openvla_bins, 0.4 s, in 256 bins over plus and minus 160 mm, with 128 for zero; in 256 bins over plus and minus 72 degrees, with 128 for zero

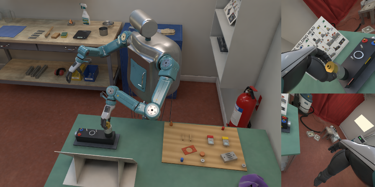R -489 -113 1772, 1 77 64, -83 37 -43, 96, tips 15 -12 123, 21 106 124, 4 106 125. L -216 196 1502, 2 77 63, 30 -61 74, 41, tips 15 -19 125, 24 -74 126, 7 -75 126. Base. Camera 1283, -1 -77 -64

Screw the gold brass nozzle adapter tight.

128 128 128 128 128 128 255 128 128 128 128 128 128 128 128 128 127 129 128 128 128 128 108 128 128 128 128 128 128 128 128 128 128 128 128
